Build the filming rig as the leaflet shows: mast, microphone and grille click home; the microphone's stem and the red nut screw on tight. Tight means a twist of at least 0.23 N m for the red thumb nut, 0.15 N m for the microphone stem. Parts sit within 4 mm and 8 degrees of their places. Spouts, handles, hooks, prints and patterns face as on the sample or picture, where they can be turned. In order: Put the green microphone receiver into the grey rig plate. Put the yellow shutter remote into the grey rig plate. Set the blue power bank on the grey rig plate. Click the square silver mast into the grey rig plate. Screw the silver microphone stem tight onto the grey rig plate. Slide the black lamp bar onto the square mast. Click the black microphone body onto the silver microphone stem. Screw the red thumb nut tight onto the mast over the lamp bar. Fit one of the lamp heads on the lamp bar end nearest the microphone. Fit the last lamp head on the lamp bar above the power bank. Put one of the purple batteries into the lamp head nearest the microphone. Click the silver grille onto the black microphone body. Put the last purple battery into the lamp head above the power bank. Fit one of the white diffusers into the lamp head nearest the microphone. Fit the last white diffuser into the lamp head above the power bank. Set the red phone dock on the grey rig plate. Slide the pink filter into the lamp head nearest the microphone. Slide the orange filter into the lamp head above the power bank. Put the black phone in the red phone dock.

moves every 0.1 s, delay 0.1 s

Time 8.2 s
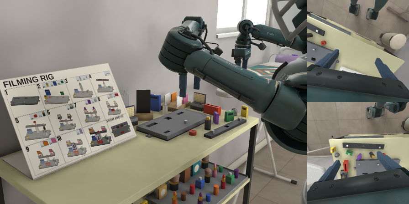C516 R601570594500600500452501412110e671536581 L535566509500600500451500413110e518522436

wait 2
R501500501
R502499502501501499500
R503499503502501499500e502496498
R503498504503502499500e502493497
R505497506504502499500e502493497
R507497508505503498500e505493496
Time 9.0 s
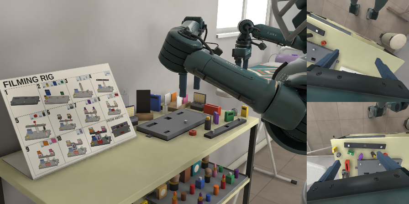C516 R602570595501600503451503413110e672535581 L535566509500600500451500413110e518522436

R509497509506504498500e505492495
R512496510506505497500e506491494
R514495511506505497500e508490493
R517495513507506497500e510489491
R520494514508507497500e512490490
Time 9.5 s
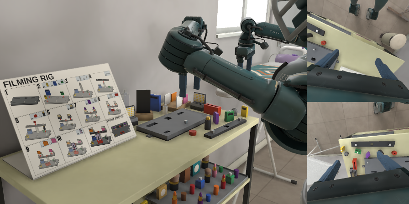C516 R608568600507599514444515419110e676529577 L535566509500600500451500413110e518522436

R524494514507508497500e514491488
R527494515507509498500e516491486
R531496515507510498500e518493485
R535497515507511498500e519495484
R538498513506512498500e520498483
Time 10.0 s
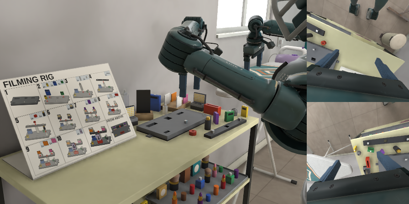C516 R621565608514596525433527431110e685526570 L535566509500600500451500413110e518522436

R540501512506513499500e522501481
R542504510505513499500e523503480
R544508507503513500500e524508480
R545511505502513501500e524512480
R544516502501513502500e523515479
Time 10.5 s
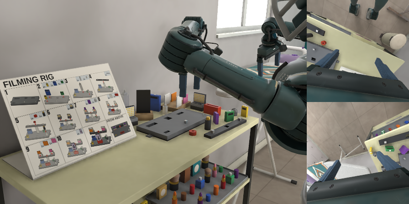C516 R643567613520594529419532451110e697529559 L535566509500600500451500413110e518522436

R542521499500513502500e522518479
R539526496499513503500e520523481
R535529493498512504500e519525481
R531533491497511504500e517526481
R526536489496510505500e513528484
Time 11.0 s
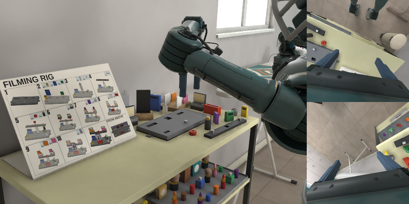C516 R663580612520595523408526471110e708540549 L535566509500600500451500413110e518522436

R519538488495508505500e511532486
R513538486495507506500e509531486
R509538485495506506500e507529487 Le500501499
R504537485494505505500e505529488
R500535486494504505500e503528490
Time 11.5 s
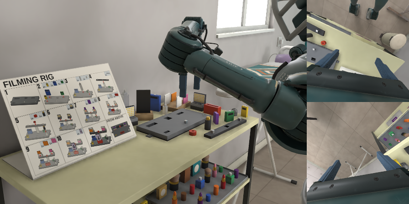C516 R671600605513599512403515482110e712556541 L535566509500600500451500413110e518522436

R496533487495503505500e501526492
R494530488496502505500e499524494
R492525489496502505500e499522494
R492521490496502505500e498517496
R493518492497501504500e498515496
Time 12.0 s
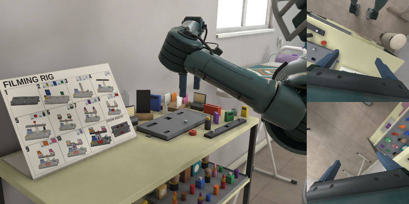C516 R668616599504600503401504486110e712568538 L535566509500600500451500413110e518522436

R494513494498500502500e498511498
R495509495499500502500e499508497
R497505497499500501500e499505499
hold
hold
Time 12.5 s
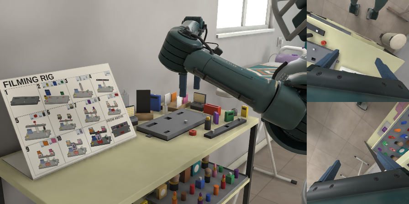C516 R666621597500600500401500486110e711572537 L535566509500600500451500413110e518522436

hold
R500497500 L500497500
R500490500e500490500 L500490500e500491500
R500482500e500481500 L500482500e500482500
R500476500e500476500 L500476500e500477500
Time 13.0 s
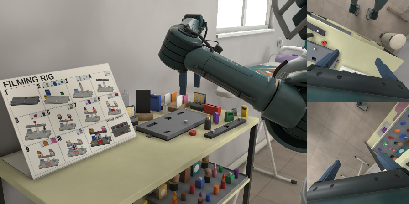C516 R666617597500600500401500486110e711568537 L535562510500600500451500413110e518518436

R500476500e500477500 L500476500e500477500
R500478500e500478500 L500478500e500477500
R500484500e500481499 L500485500e499482500
hold
L500499500
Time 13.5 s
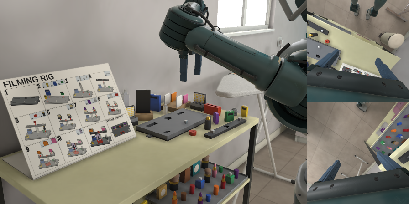C516 R666607597500600500401500486110e711559537 L535553509500600500451500413110e518509436

hold
hold
hold
B501500501
B504498510
B509496526
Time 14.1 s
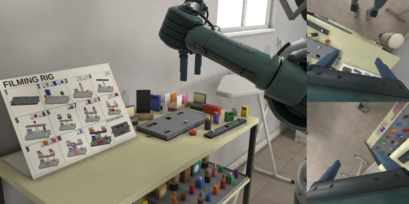C516 R665608597500600500401500486110e710559538 L535553509500600500451500413110e518509436

B516494544
B522492558
B525490566
B526490569
B525491567
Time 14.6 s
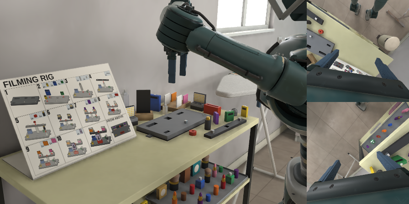C516 R632608610500600500405500468110e684559563 L519553500500600500468500405110e516509423

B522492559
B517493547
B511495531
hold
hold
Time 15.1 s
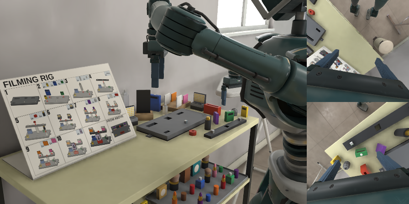C516 R598608617501600500412501452110e662559577 L506553489500600500485500401110e516509414

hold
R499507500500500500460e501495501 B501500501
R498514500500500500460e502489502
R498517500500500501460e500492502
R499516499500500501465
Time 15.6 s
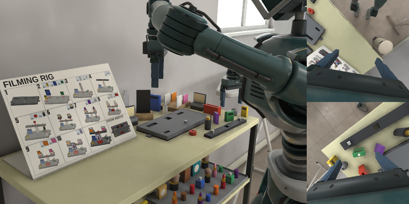C516 R598611616501600500412500452092e662556578 L506553489500600500485500401110e516509414

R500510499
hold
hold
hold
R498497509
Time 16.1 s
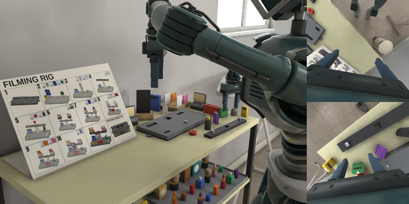C516 R597615616500600500412500452062e662556578 L506553489500600500485500401110e516509414

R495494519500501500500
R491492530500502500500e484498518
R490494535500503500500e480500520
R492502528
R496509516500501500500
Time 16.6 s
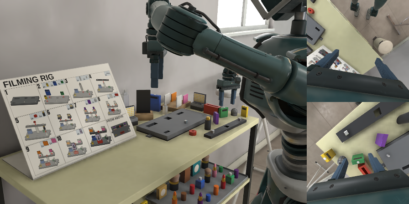C516 R594612629500600499411499455062e654555586 L506553489500600500485500401110e516509414

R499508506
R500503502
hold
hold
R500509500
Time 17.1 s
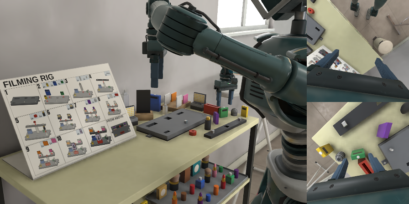C516 R593615631500600499411499455062e653555586 L506553489500600500485500401110e516509414

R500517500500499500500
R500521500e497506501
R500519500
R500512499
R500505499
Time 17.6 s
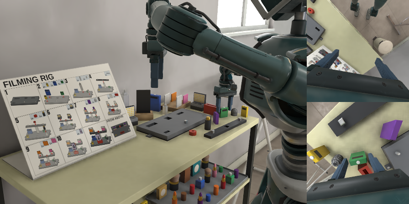C516 R593623631500600499411499454062e652557587 L506553489500600500485500401110e516509414

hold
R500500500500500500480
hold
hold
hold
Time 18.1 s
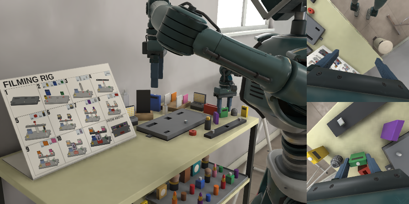C516 R593624631499600499411499454046e652557587 L506553489500600500485500401110e516509414

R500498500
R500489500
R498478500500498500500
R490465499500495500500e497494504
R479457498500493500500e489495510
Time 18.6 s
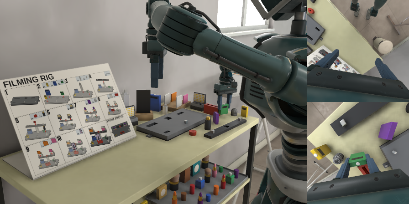C516 R592615631499600499413499451045e652555587 L506553489500600500485500401110e516509414

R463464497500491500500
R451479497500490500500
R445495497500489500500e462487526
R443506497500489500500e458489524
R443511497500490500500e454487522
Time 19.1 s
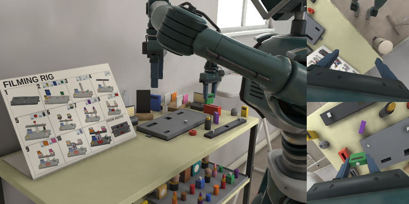C516 R567606629500600499423500436045e636549599 L506553489500600500485500401110e516509414

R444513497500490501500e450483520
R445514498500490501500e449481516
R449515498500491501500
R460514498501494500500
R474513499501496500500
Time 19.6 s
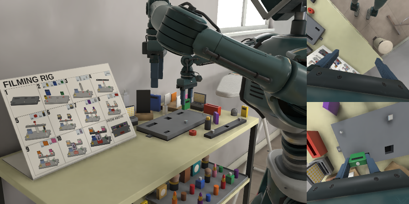C516 R541613628501600499434500425045e610541606 L506553489500600500485500401110e516509414

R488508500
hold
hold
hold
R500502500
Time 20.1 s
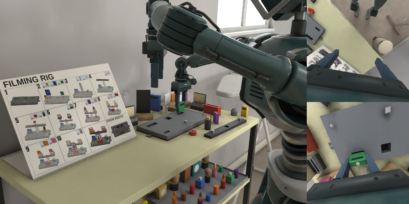C516 R538615628500600499435500424045e606540606 L506553489500600500485500401110e516509414

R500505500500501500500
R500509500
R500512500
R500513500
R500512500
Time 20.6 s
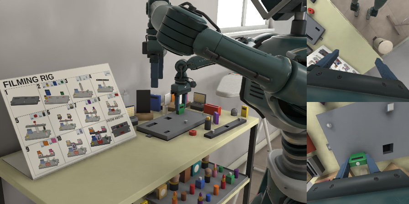C516 R537620627500600499435500424045e605540606 L506553489500600500485500401110e516509414

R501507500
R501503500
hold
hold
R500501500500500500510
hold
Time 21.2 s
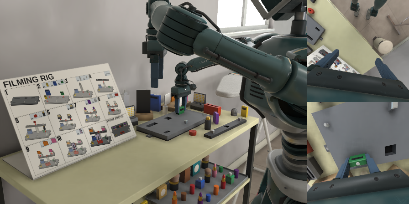C516 R538622627500600499435499424045e604540606 L506553489500600500485500401110e516509414

hold
hold
R500494500
R500485500
R503476500500502500500
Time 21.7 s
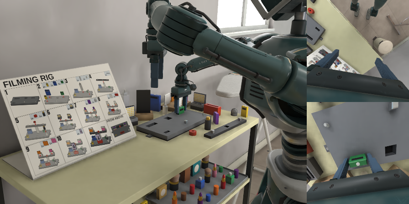C516 R538621627500600499435499424055e605540606 L506553489500600500485500401110e516509414

R509471500500506500500
R517473501500510500500
R525482502500512500500
R529492502500514500487
R530497502499517499500
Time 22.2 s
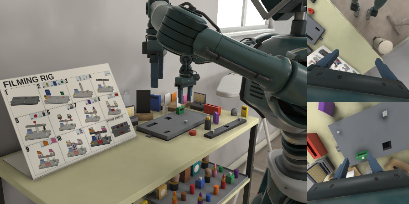C516 R546609628500600500424500435055e618543605 L506553489500600500485500401110e516509414

R530499502499519499500
R530500502500519500500
R530501502500519500500e526510491
R529501502500519500500e525511490
R529502502500518500500
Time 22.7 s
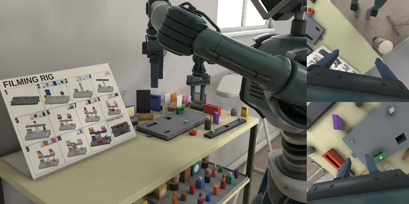C516 R561609629500600499407499464042e632547600 L506553489500600500485500401110e516509414

R529502502500518500500
R530501502500519500500
R530501502500519500500
R530501502500519499500e519507488
R529502502499518499500e519507487
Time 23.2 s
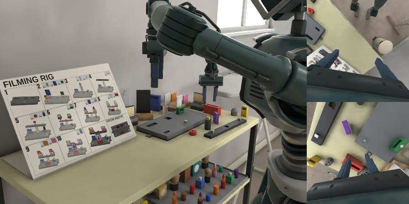C516 R577610631499600500400499497042e644550594 L506553489500600500485500401110e516509414

R529501502500519500500e519507486
R530501502500519500500e518505486
R530501502500518500500e518505485
R529502502500518500500
R529502502500519500500
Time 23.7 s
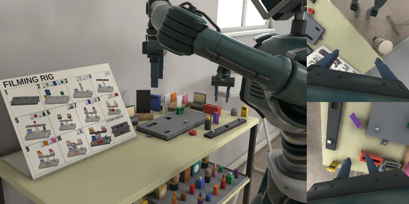C516 R592610632499600499405500531042e654553586 L506553489500600500485500401110e516509414

R530501502500519500500
R530501502500519500500e514504485
R529501502500519499500e512505486
R530502502500517499500e512504486
R533503503500515500500e513501485
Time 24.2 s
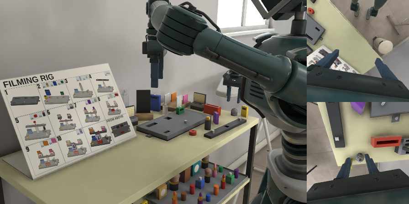C516 R608611633500600499421500561042e661554579 L506553489500600500485500401110e516509414

R532504502500513500500e511502486
R526506502500510500500e508504488
R516507501500506500500e505504492
R507504501500503500500e502501497
hold
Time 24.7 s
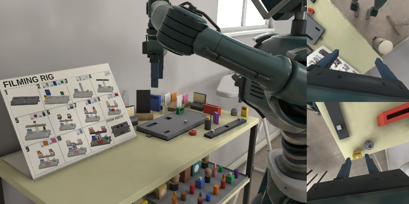C516 R620614634499600499433500574042e665556574 L506553489500600500485500401110e516509414

hold
hold
R499509499
R499518499500499500500
R500522500
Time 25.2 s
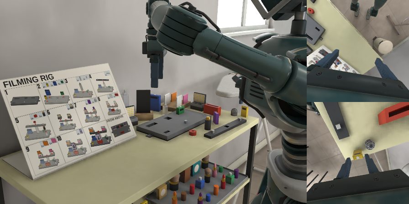C516 R620617634499600499433500574042e665556574 L506553489500600500485500401110e516509414

R500520500
R500512500
hold
R500500500
R500500500500500500485
hold
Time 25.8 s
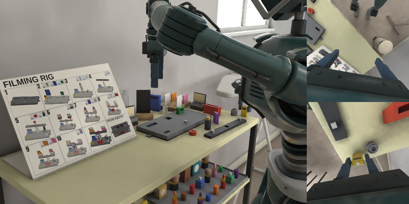C516 R620623634499600499433500574041e664557574 L506553489500600500485500401110e516509414

hold
hold
R500498499
R499490499500501500500e501500499
R496480498500503500500e501499499
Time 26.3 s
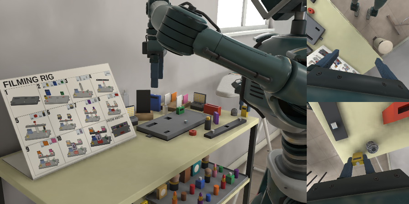C516 R620621634499600499433500574030e665557574 L506553489500600500485500401110e516509414

R485470491500506500500
R473466483500509500500
R463471476500513500500e497495506
R457480472499516500500e492501510
R454487470499518500500e489503513
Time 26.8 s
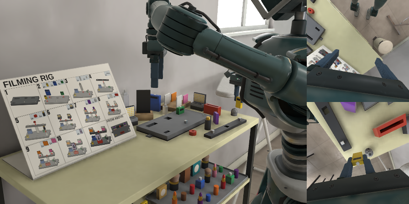C516 R606607624500600500448500586030e664555576 L506553488500600500485500401110e516509414

R452492470499519500500e485503517
R452494469500519500500e482503519
R452495469500520501500e479501521
R453496469499520501500e475499523
R453496469499520500500e470497526
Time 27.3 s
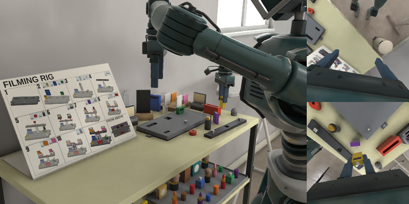C516 R582603608500600500481500598030e653556586 L506553489500600500485500401110e516509414

R452495469500519500500e466495527
R452495468500519500500
R453495468499520500500
R453495469499520500500
R453495469500520501500
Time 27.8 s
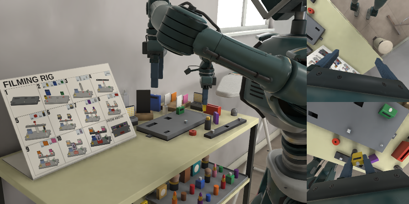C516 R557601592501600500515500599030e632549600 L506553489500600500485500401110e516509414

R453495469500520501500
R453497468500520500500
R453500469500520500500
R453505469500519500500
R454510470500519501500e440480496
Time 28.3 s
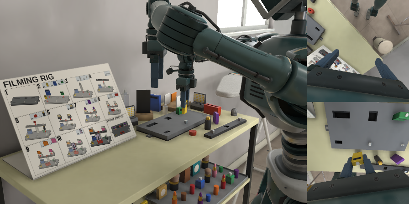C516 R533600575501600500548499588030e600536606 L506553489500600500485500401110e516509414

R460520474500515501500e446486492
R468529479500511500500e454492490
R480531487500508500500
R491525495500506501500
R498514500
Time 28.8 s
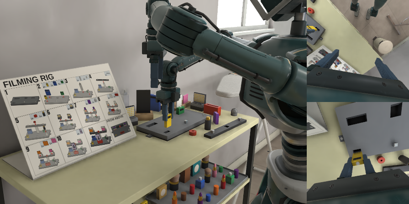C516 R519613565501600501564499577030e579533602 L506553489500600500485500401110e516509414

hold
R500500500
hold
R500500500
R500502500
R499505500500501499500
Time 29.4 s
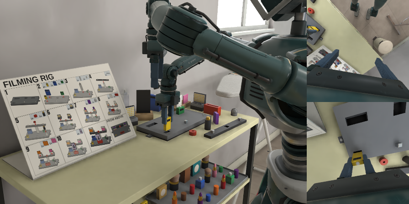C516 R519614565500600500565500576030e579534602 L506553489500600500485500401110e516509414

R499510500
R500513500
R500513500
R500512500
R500508500
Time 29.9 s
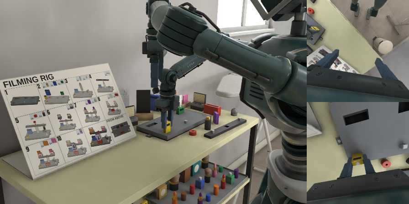C516 R518620565501600500566499576030e577535601 L506553489500600500485500401110e516509414

hold
hold
hold
R500500500500500500510
hold
hold
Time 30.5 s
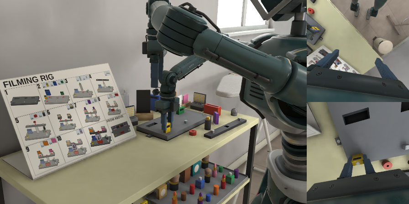C516 R518621565501600500566499576039e577536601 L506553489500600500485500401110e516509414

hold
R500495500
R500486500
R499476504
R498469510500499501500
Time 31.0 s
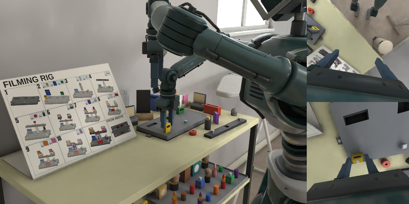C516 R518615566501600500565499576040e579534601 L506553489500600500485500401110e516509414

R497470523501498503500
R496478539502497504500e523496506
R495487551503497505497e525498506
R494494556504496506500
R494497557504496507500
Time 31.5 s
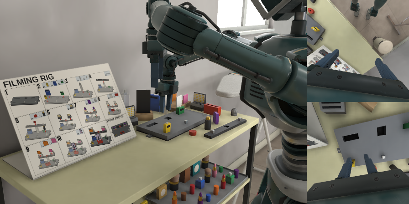C516 R516605586493600504561502579037e590533604 L506553489500600500485500401110e516509414

R494498556505496507500
R494498556505496506500
R494498556505495506500
R494497556505495506500
R494497556505496507500
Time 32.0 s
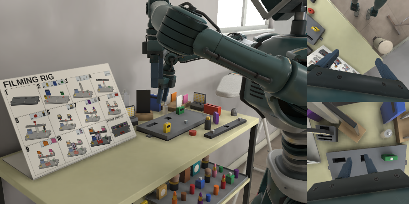C516 R513604612482598509555503583037e596536605 L506553489500600500485500401110e516509414

R494497556505496507500
R494498556505496506500
R494497555505496506500e490497498
R494498553505497505500
R495499545504498504500
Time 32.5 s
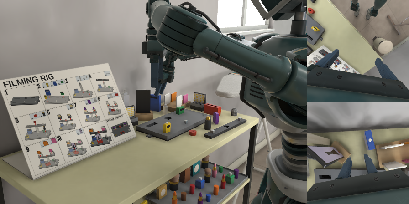C516 R509603644469594515549502587037e593536605 L506553489500600500485500401110e516509414

R497504533503498502500
R498505519502499502500
R499503507
hold
R500500500
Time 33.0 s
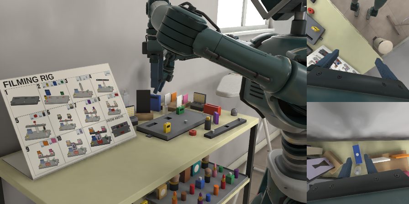C516 R508604653466593517547501588037e588537604 L506553489500600500485500401110e516509414

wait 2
R498506500
R496513501
R494518503500499499500
R493520504
R493518504500500500500
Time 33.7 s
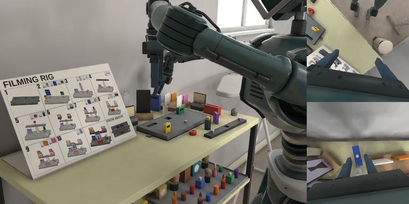C516 R507609654467593517547501588037e584539603 L506553489500600500485500401110e516509414

R495515503
R497508501
R499503501
hold
R500500500500500500479
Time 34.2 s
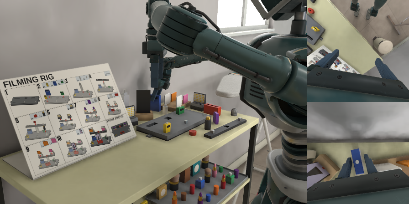C516 R504615655467593516547501588037e579543602 L506553489500600500485500401110e516509414

hold
hold
hold
hold
hold
